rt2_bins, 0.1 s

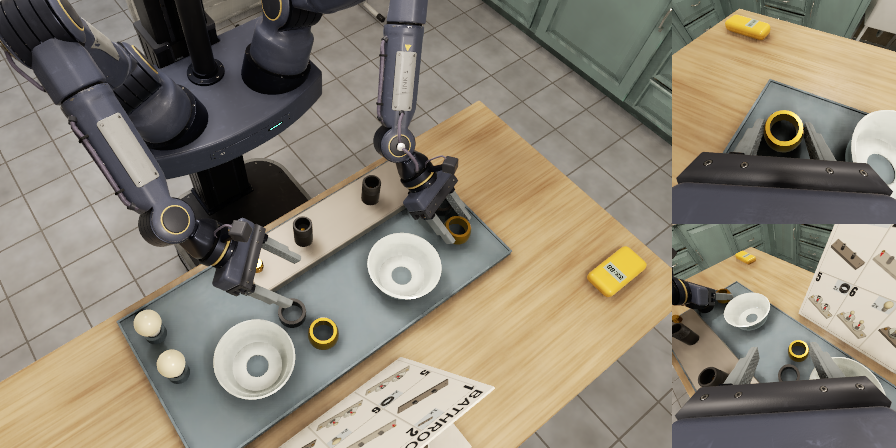R 589 -170 165, 55 55 -63, 71 -70 1, 73. L 640 199 43, 72 23 -66, 31 -95 0, 56. Base. Camera 948 -348 1006, -41 31 -86, 59 80 1

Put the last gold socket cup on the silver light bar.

0 139 130 116 114 140 133 87 118 122 138 128 128 125 138 128 128 128
